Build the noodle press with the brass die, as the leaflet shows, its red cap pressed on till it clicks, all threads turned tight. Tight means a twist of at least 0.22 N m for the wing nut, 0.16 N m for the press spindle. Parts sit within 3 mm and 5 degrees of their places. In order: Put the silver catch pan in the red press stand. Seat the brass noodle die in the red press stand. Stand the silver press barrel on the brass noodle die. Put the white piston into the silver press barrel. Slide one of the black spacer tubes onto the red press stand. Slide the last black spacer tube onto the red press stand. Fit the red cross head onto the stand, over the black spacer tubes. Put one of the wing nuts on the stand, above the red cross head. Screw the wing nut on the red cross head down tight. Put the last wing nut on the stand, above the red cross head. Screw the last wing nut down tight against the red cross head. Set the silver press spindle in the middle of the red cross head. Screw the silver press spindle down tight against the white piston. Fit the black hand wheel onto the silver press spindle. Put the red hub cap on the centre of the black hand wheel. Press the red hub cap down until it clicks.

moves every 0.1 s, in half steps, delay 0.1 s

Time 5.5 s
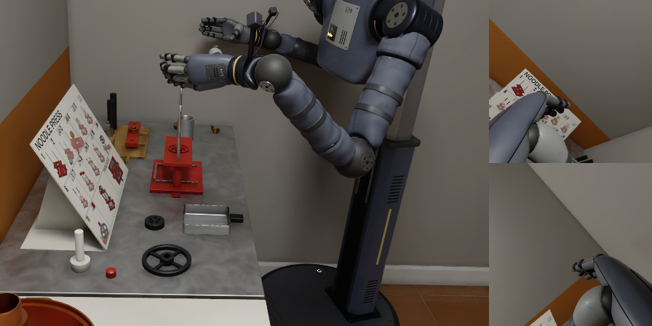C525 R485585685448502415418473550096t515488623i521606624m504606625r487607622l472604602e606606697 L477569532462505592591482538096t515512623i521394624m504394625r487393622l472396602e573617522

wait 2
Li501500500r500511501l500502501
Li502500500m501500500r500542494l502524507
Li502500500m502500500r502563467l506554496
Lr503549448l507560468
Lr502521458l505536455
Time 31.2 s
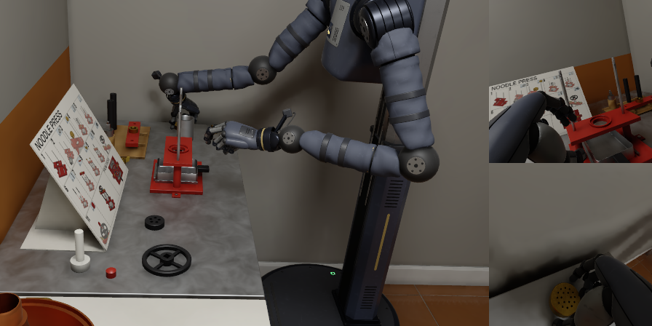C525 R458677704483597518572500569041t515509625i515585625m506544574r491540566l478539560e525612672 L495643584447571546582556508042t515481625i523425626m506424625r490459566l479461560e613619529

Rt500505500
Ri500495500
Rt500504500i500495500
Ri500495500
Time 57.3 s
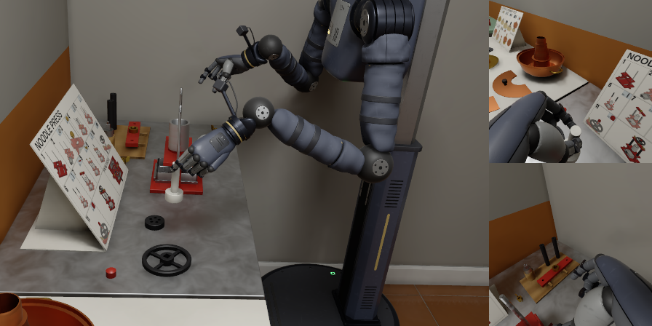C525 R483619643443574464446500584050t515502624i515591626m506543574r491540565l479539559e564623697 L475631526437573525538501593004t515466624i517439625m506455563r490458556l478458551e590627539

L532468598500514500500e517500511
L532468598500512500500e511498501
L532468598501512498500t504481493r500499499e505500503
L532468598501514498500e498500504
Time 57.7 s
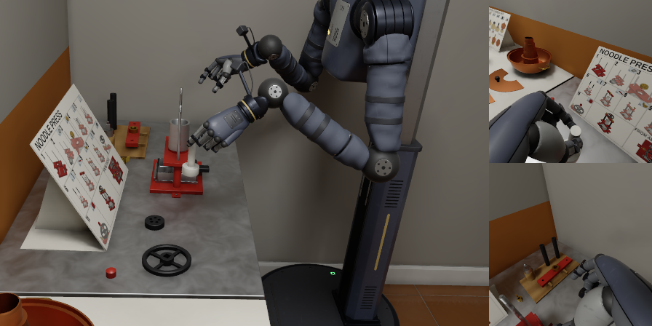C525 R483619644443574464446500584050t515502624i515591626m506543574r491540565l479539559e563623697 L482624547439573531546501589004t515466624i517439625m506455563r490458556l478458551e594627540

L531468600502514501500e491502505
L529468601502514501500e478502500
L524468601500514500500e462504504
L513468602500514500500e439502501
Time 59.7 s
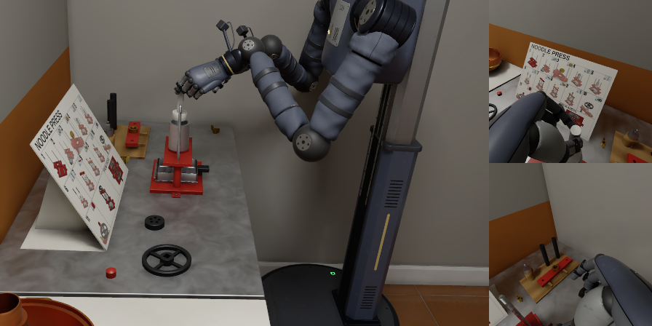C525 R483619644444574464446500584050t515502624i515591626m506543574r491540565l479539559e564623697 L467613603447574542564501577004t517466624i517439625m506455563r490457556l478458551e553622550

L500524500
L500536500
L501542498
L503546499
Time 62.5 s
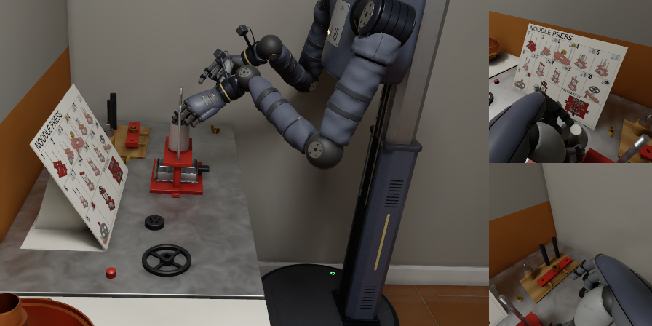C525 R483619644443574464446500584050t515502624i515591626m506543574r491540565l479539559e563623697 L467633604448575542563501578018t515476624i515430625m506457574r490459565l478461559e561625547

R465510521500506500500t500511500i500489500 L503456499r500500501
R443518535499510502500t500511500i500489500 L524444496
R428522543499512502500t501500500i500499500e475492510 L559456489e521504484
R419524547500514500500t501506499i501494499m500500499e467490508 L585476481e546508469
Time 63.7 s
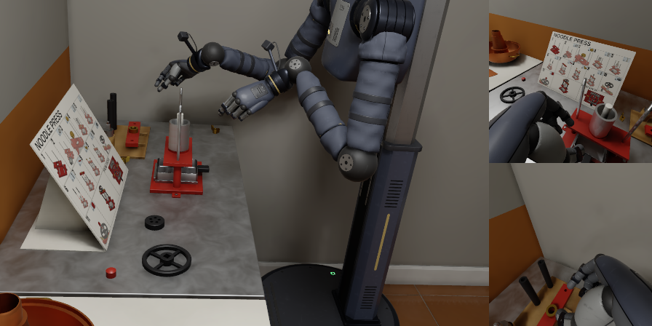C525 R439632669436574478468500595023t515520624i515572625m506544574r490540566l479539560e545618697 L500622597448574542563501578018t515476624i515430625m506457574r490460566l478461559e580626537

R423524545500514500500e450482480
R430522539500512500500e452480479
R439518535502510501500e456480481
R447516530502508501500e460480482
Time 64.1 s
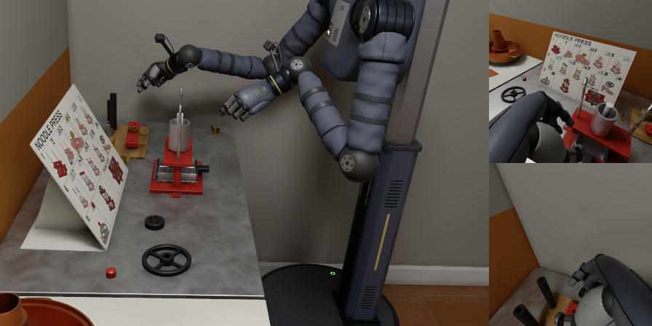C525 R421638680434573485478501598028t515517624i515576625m506543575r490540566l478539560e532613692 L500622596448575542563501578018t515476624i515430625m506457574r490460566l478461559e581626537

R454514526500508500500
R466510519500506500500
R485504508
hold
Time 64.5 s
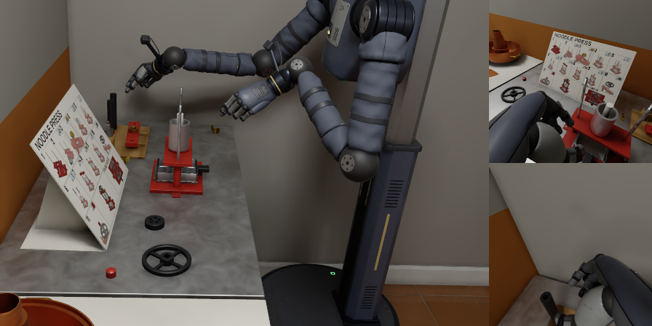C525 R413640685433573488483501599028t515517624i515576625m506543575r490540566l478539560e526610689 L500622596448575542563501578018t515476624i515430625m506457574r490460566l478461559e581626537

hold
hold
R481514497t500504500i500498500
R463526493t501511499i501490499m500500498r500500499l501500499
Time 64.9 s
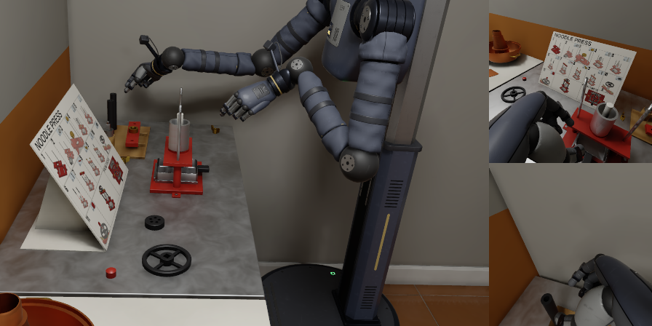C525 R412640685433573488483500599028t515517624i515576625m506543575r490540566l478539560e526610689 L500622596448575542563501578018t515476624i515430625m506457574r490460566l478461559e581626537

R459530489t500503500i500497500m500501500r499500500l501500500
R464528491t501510498i501490498m500500498r500500499l500500499
R472526493t500498500i500502500m500500501r500500501l500500501
R479520497
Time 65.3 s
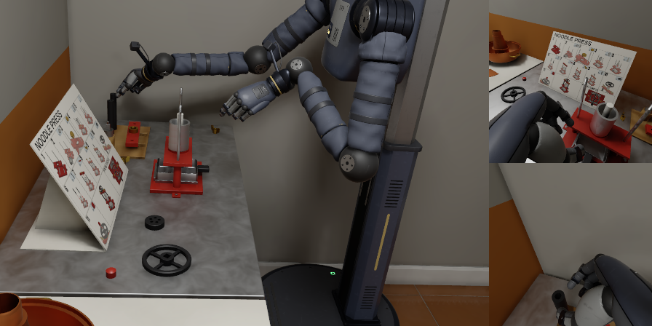C525 R404646684433573488483500599017t515525624i516570625m506544573r490540565l479539559e519606683 L500622596448575542563501578018t515476624i515430625m506457574r490460566l478461559e581626537

R490512497t499495501i499504501
hold
hold
hold
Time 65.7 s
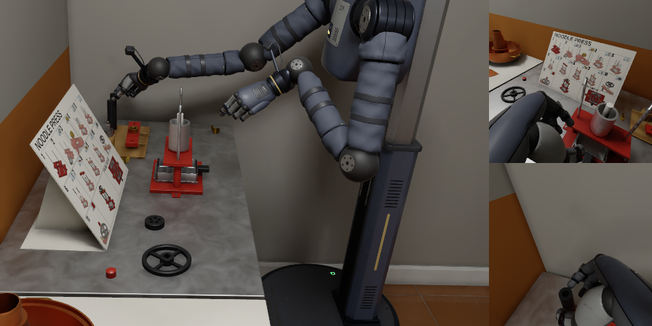C525 R402649683433573488483500599021t515522624i515572625m506543574r490540566l479539560e516604680 L500622596448575542563501578018t515476624i515430625m506457574r490460566l478461559e581626537

Rt500505500i500496500
Rt500506500i500495500
Ri500495500
Rt500505500i500495500
Rt500504500i500495500
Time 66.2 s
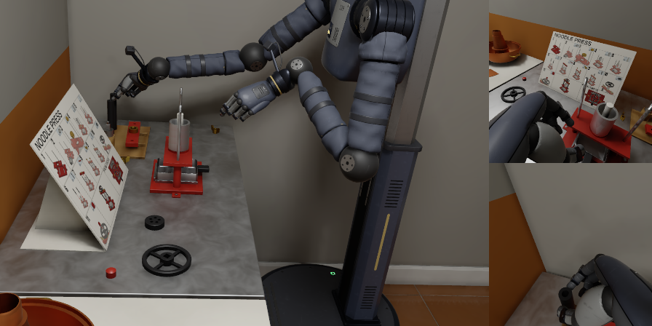C525 R402649683433573488483500599014t515527624i515568625m506543574r490540566l479539560e516604680 L500622596448575542563501578018t515476624i515430625m506457574r490460566l478461559e581626537

Rt500504500i500495500
Rt500502500i500499500
Rt500507498i501492498m500500499r500500499l500500499
Rt501514495i502485495m500500497r500500497l500500497
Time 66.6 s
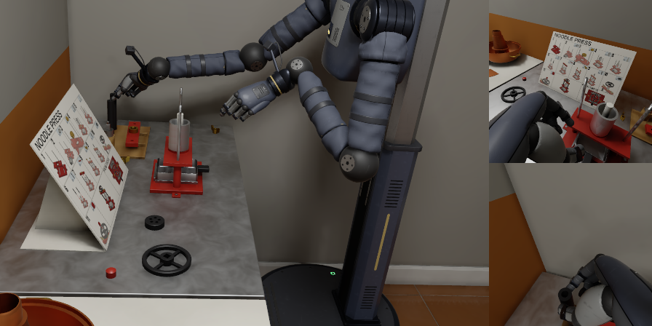C525 R402649683433573488483500599009t515530625i515564626m506543574r490540566l479539560e516604680 L500622596448575542563501578018t515476624i515430625m506457574r490460566l478461559e581626537

Rt502519493i503480492l501500497
R500496500i503481493m500500497r500500497
R500476500t502520493i503481493m500500497r500500497l501501497
R503454499m500500497r500500497
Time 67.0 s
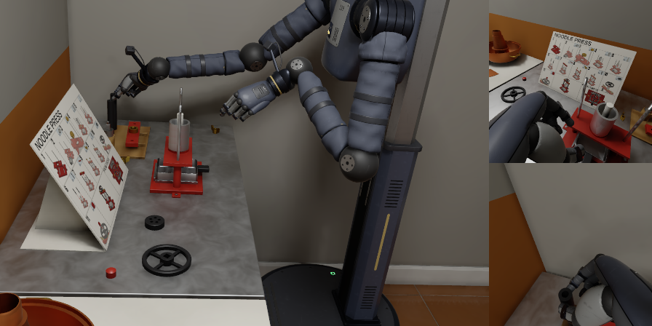C525 R402649683433573488483500599007t515531624i515562625m506544571r490540563l479539557e516604680 L500622596448575542563501578018t515476624i515430625m506457574r490460566l478461559e581626537

R515438487501496503500m500500497r500500497l500500498
R532432471500488500500m500500497r500500497l500500498e529520532
R548434457500482500500e538524536
R557438448500478500500m500500497r500501498l500501498e541524534
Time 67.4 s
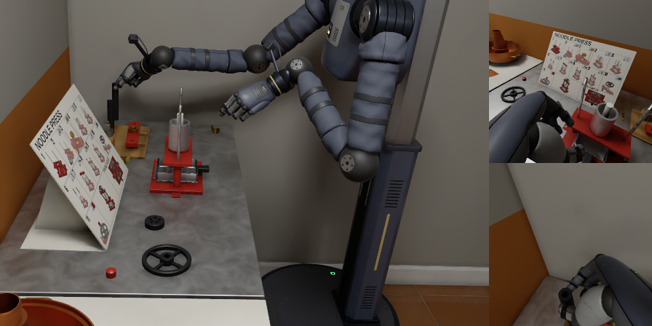C525 R405637680433573486480500598007t515531624i515562625m507544567r490540560l479540554e520606684 L500622596448575542563501578018t515476624i515430625m506457574r490460566l478461559e581626537

R562444441500478500500e540522528
R563444439500476500500
R565442440500476500500m500501498r499501498l500501499
R562442441500476500500
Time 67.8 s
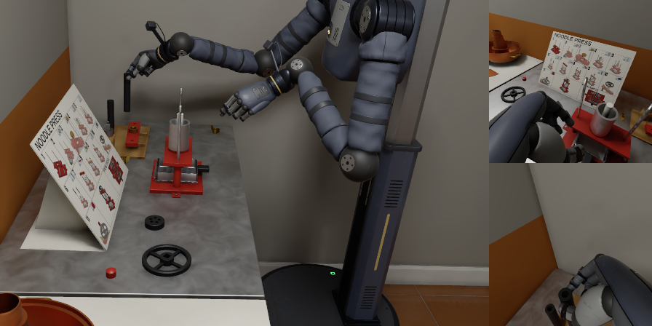C525 R418625668436573476464500593007t515531624i515562625m507544565r490541558l479541552e528611690 L500622596448575542563501578018t515476624i515430625m506457574r490460566l478461559e581626537

R562442441500476500500
R562444441500476500500r500502499e511502514
R562442441500476500500e505498513
R562444441501476498500
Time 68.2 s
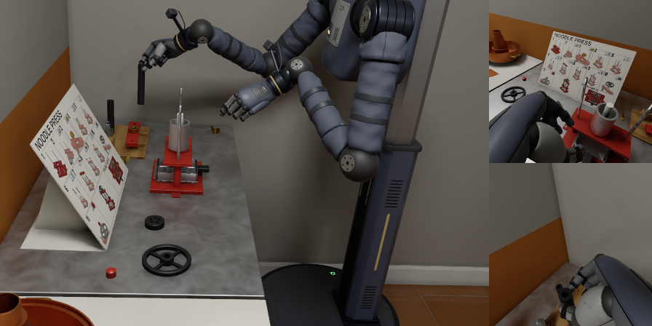C525 R432612655441573465449499586007t515531624i515562625m507545563r490542556l478542551e532613693 L500622596448575542563501578018t515476624i515430625m506457574r490460566l478461559e581626537

R562444441498476499500
R561442439498476499500
R560442440500476500500
R559444444500476500500e481492489
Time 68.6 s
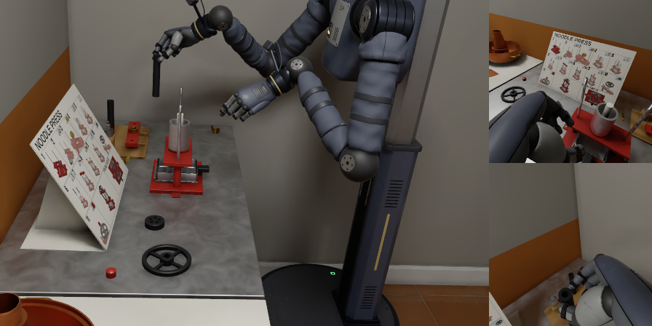C525 R445600643448573455435500576007t515531624i515562625m507545563r490543556l478542551e532612693 L500622596448575542563501578018t515476624i515430625m506457574r490460566l478461559e581626537

R554450449500478500500e478490487
R550454453500480500500e477488480
R543458457500484500500e477490478
R539466461500486500500
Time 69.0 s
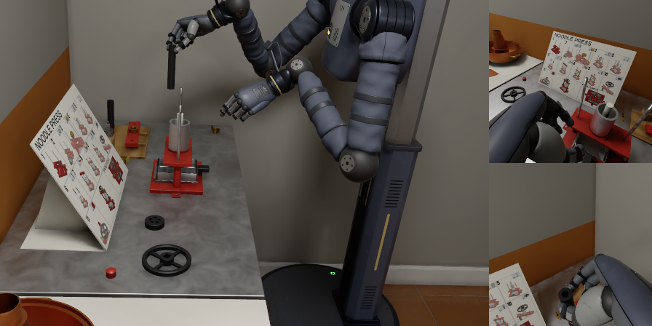C525 R457589631456573448424499564007t515531624i515562625m507545563r490543556l478542551e528611690 L500622596448575542563501578018t515476624i515430625m506457574r490460566l478461559e581626537

R531482468501488498500
R523498480501490498500
R512504490
hold
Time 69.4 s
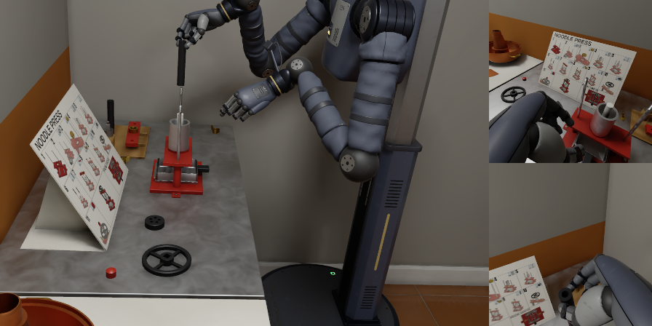C525 R464585624461574445418499558007t515531624i515562625m507545563r490543556l478542551e526610686 L500622596448575542563501578018t515476624i515430625m506457574r490460566l478461559e581626537

hold
hold
R500500500497500501500
hold
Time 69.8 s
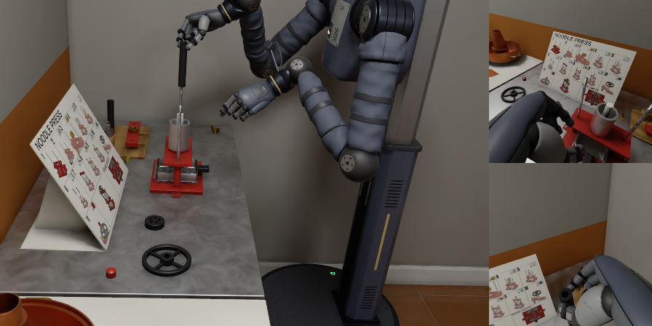C525 R465585624461574445418500557007t515531624i515562625m507545563r490543556l478542551e526610686 L500622596448575542563501578018t515476624i515430625m506457574r490460566l478461559e581626537

R499502502497500501500
R499506502498500499500
R500510500
R500508500
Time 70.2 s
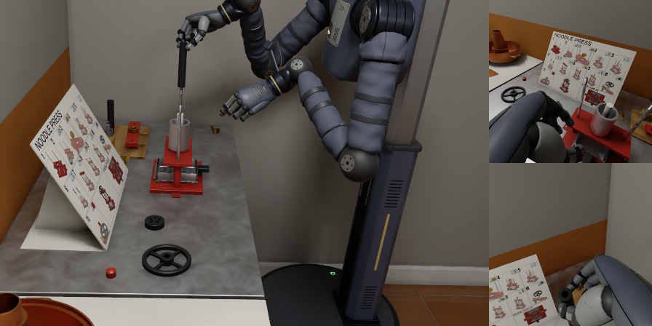C525 R465586624461573443418501557007t515531624i515562625m507545563r490543556l478542551e527611687 L500622596448575542563501578018t515476624i515430625m506457574r490460566l478461559e581626537

R500508500
R500508500
R500510500
R500510500
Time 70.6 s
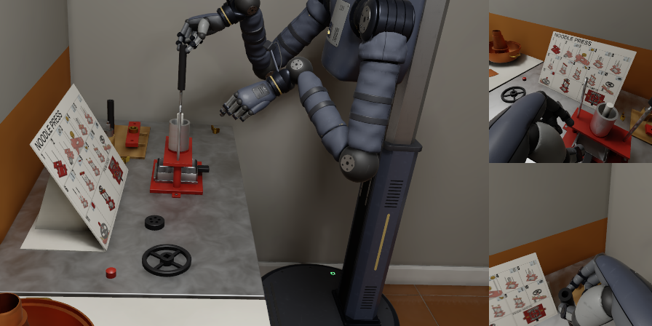C525 R465588624461573443418501557007t515531624i515562625m507545563r490543556l478542551e528612687 L500622596448575542563501578018t515476624i515430625m506457574r490460566l478461559e581626537

hold
R500502500
hold
hold
hold
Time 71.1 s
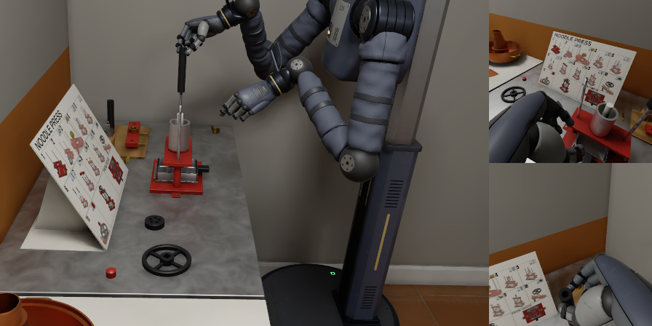C525 R465590624461573443418501557007t515531624i515562625m507545563r490543556l478542551e529612688 L500622596448575542563501578018t515476624i515430625m506457574r490460566l478461559e581626537

R502528501
R503556499
R501576498e551522527
R500584500e552518530
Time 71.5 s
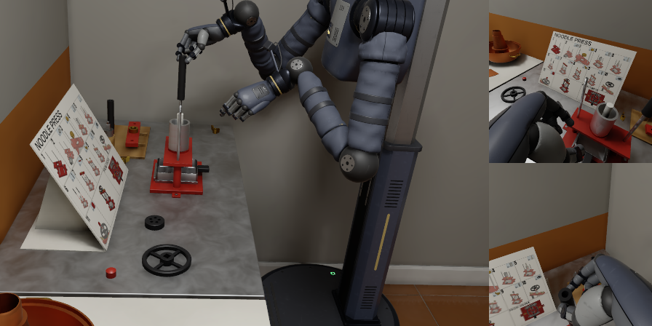C525 R465597624461573443418501557007t515531624i515562625m507545563r490543556l478542551e534615689 L500622596448575542563501578018t515476624i515430625m506457574r490460566l478461559e581626537

R500584500
R500578500
R500568500
R502560501
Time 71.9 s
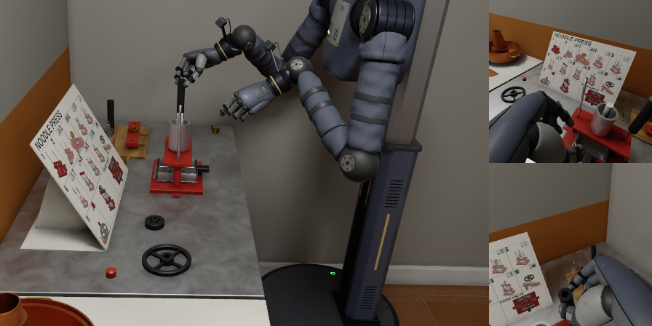C525 R465615624461573443418501557007t515531624i515562625m507545563r490543556l478542551e544618694 L500622596448575542563501578018t515476624i515430625m506457574r490460566l478461559e581626537

R502552501e523504511
R500544500
R500534500
R501526498
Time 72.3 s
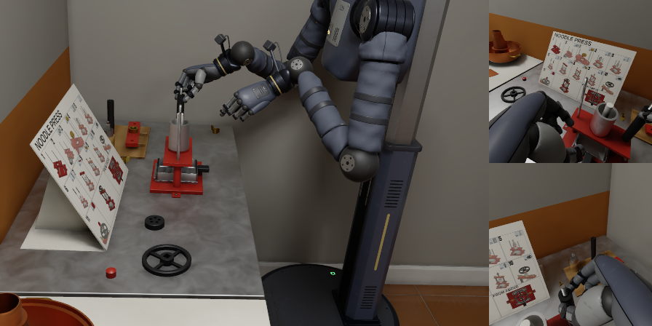C525 R465625624461573443418501557007t515531624i515562625m507545563r490543556l478542551e550620697 L500622596448575542563501578018t515476624i515430625m506457574r490460566l478461559e581626537

R501514498
hold
hold
R500502500
Rt501515496i502486496
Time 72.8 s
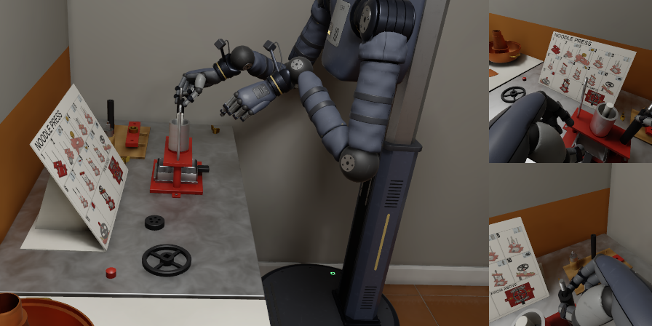C525 R465628624461572443418501557007t515531624i515562625m507545563r490543556l478542551e552620697 L500622596448575542563501578018t515476624i515430625m506457574r490460566l478461559e581626537

Rt501505499i501495499
Rt500499500i500501500
Rt500498500i500502500
Rt500497500i500503500
Rt500496500i500504500
Rt500493500i500506500m500499505r500498504l500499502
